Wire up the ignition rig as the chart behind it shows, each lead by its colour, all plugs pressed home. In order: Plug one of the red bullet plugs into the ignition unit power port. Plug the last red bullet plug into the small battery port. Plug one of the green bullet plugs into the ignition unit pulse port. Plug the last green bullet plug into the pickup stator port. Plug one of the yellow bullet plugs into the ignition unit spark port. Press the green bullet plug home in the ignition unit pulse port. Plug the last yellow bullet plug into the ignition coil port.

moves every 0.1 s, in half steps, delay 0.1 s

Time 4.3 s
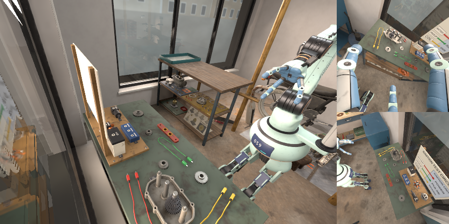C533 R610561390435562455442497581142t500418647i571541647m429541647e719514471

hold
B504500503
B515499509
B530498517
B544497525
B554496531
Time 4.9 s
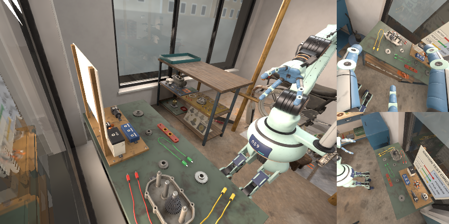C533 R605561385437561453439497579142t500418647i571541647m429541647e713514470

B559496535
B558497535
B553497531
B546497527
B534498520
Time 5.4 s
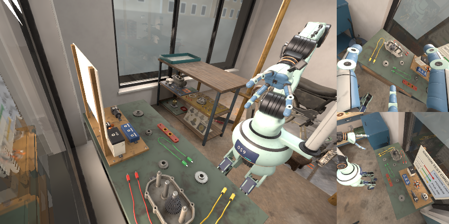C533 R582561364443562446429497571142t500418647i571541647m429541647e680514463

B520499512
hold
hold
hold
hold
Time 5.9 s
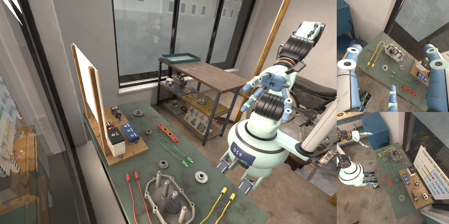C533 R578561359445562444427497569142t500418647i571541647m429541647e669514459

hold
hold
hold
hold
R500492500e500494500
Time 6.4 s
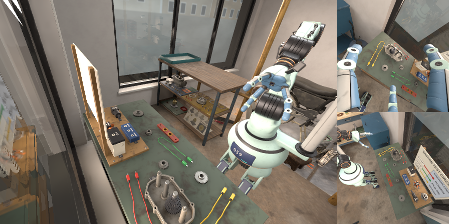C533 R578561359445562444427497569142t500418647i571541647m429541647e670514460

R498474499e500480500
R498458499499500502500e500466500
R497448498e502458501
R497446498e501460498
R498454499e501464498
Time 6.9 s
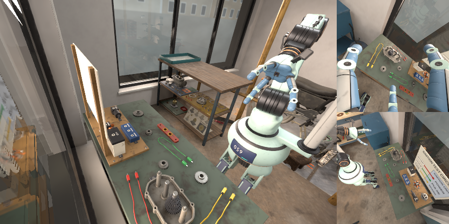C533 R578551359444561444427497569142t500418647i571541647m429541647e670508460

R502466501e500468500
R502478501e501472498
R500494500501500498500
R500506500
hold
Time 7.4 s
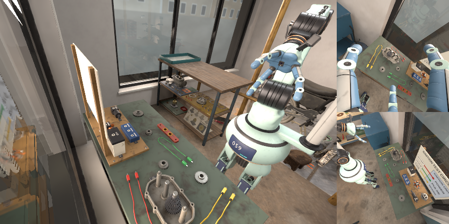C533 R577545358445562444427497569142t500418647i571541647m429541647e670501459

hold
hold
R482508492t500507500i494497500m506497500
R469520489506496501500t500512500i490494500m510494500
R453534486521486508500t500511500i490494500m510494500
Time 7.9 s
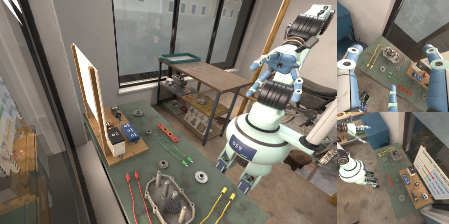C533 R576546358445562444427497568140t500422647i568539647m432539647e670500458

R437544482533478515500t500509499i491495499m509495499
R429548479541474517500t500506500i491495500m509495500
R431546478543472518500t500505500i490495500m510495500
R438540483542472515500t500506500i490494500m510494500
R443536483542472515500t500507500i490494500m510494500
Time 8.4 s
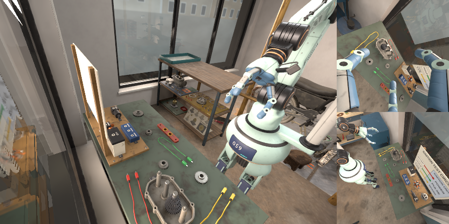C533 R559558353447572455417467545108t500435647i552530647m448530647e658488438

R443536483542470515500t500508500i490494500m510494500
R446536482541468513500t500508500i490494500m510494500
R447536483542470511500t500508500i490494500m510494500
R450536482541470510500t500508500i490494500m510494500
R450536482542468508500t500508500i489494500m511494500
